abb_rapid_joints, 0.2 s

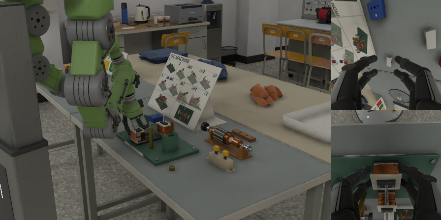R joints -38 -27 48 88 126 127 92, 383 -10 852, 20 -4 -98, 20 98 0, 65, tips 18 -41 146, 18 40 146, -18 40 146, -18 -40 147. L joints 10 -5 45 81 40 -118 8, 583 284 949, 42 7 -90, -85 38 -37, 38, tips 18 27 146, 18 -27 147, -18 -27 147, -18 27 147. Torso joints 736. Base. Camera -551 -1173 1488, 64 69 -34, 72 -69 -2
T_ROB_R: MoveAbsJ [-38.2,-26.9,48.3,88.4,125.6,127.2,91.9], vmax, fine, tool0;
T_ROB_R: g_MoveTo 64.8;
T_ROB_R: Set_thumb [18.4,-40.5,146.4];
T_ROB_R: Set_index [18.4,40.2,146.4];
T_ROB_R: Set_middle [-18.4,40.2,146.5];
T_ROB_R: Set_ring [-18.4,-40.2,146.5];
T_ROB_L: MoveAbsJ [9.7,-5.0,45.3,81.0,39.6,-117.8,8.2], vmax, fine, tool0;
T_ROB_L: g_MoveTo 38.2;
T_ROB_L: Set_thumb [18.4,26.8,146.4];
T_ROB_L: Set_index [18.4,-27.3,146.8];
T_ROB_L: Set_middle [-18.4,-27.3,146.8];
T_ROB_L: Set_ring [-18.4,27.2,146.8];
Set_torso [735.7];
Set_base [0.0,0.0,0.0];

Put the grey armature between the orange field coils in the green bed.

T_ROB_R: MoveAbsJ [-38.3,-27.2,49.3,88.6,124.8,128.5,91.1], vmax, fine, tool0;
T_ROB_R: g_MoveTo 67.4;
T_ROB_R: Set_thumb [18.4,-41.7,146.4];
T_ROB_R: Set_index [18.4,41.8,146.4];
T_ROB_R: Set_middle [-18.4,41.8,146.5];
T_ROB_R: Set_ring [-18.4,-41.8,146.5];
T_ROB_L: MoveAbsJ [9.7,-5.0,45.3,81.1,39.6,-117.8,8.2], vmax, fine, tool0;
T_ROB_L: Set_thumb [18.4,27.1,146.5];
T_ROB_L: Set_index [18.4,-27.4,146.1];
T_ROB_L: Set_middle [-18.4,-27.4,146.1];
T_ROB_L: Set_ring [-18.4,27.3,146.1];
Set_base [-0.1,-0.1,0.0];
